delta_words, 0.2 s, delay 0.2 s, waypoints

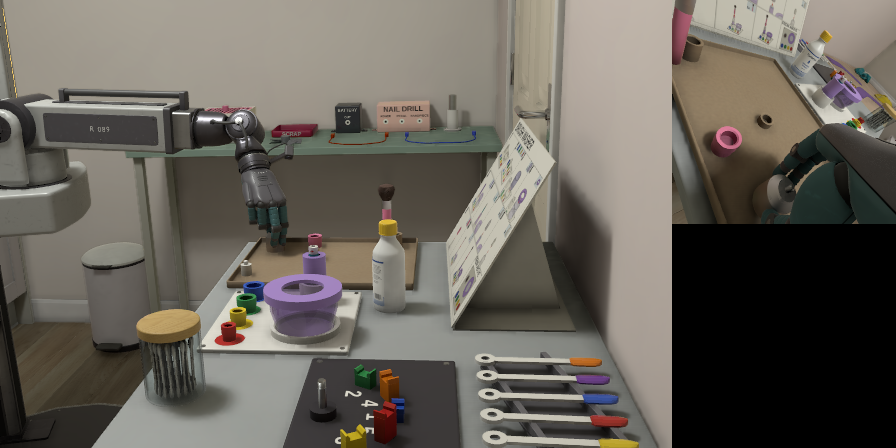R -139 434 1438, 0 100 0, 37 0 -93, 29, tips 15 25 122, 24 69 123, 6 69 123, -8 31 75, -18 31 67. Base. Camera 466, -1 28 96, 100 4 0

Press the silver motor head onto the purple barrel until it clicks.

R right 2 up 8 near 4 tipaway 0 close 15t503524491i498485497m500486495r500498494l502499494 B500500500
